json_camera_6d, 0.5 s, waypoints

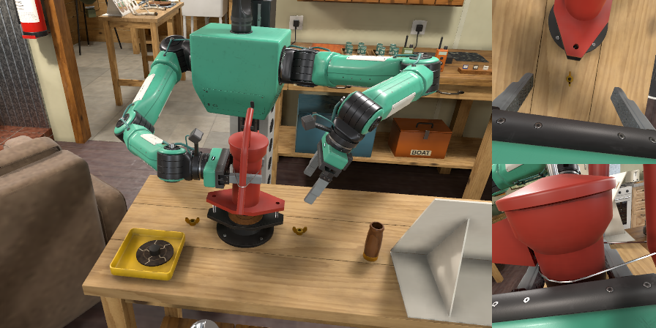R 28 15 952, 99 7 -8, -11 51 -85, 68. L 152 47 957, -43 75 50, 12 -50 86, 110. Base. Camera 677, 1 -86 -51
{"right": {"position": [0.028, 0.015, 0.952], "rotation": [0.021, -0.859, -0.512, -0.109, 0.507, -0.855], "gripper": 0.068}, "left": {"position": [0.152, 0.047, 0.957], "rotation": [-0.893, -0.431, -0.128, 0.120, -0.503, 0.856], "gripper": 0.110}, "base": [0.000, 0.000, 0.000]}

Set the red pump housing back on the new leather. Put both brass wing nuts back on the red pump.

{"right": {"position": [0.027, 0.015, 0.955], "rotation": [0.031, -0.861, -0.508, -0.094, 0.503, -0.859], "gripper": 0.058}, "left": {"position": [0.152, 0.046, 0.958], "rotation": [-0.893, -0.431, -0.127, 0.120, -0.502, 0.857], "gripper": 0.110}, "base": [0.000, 0.000, 0.000]}
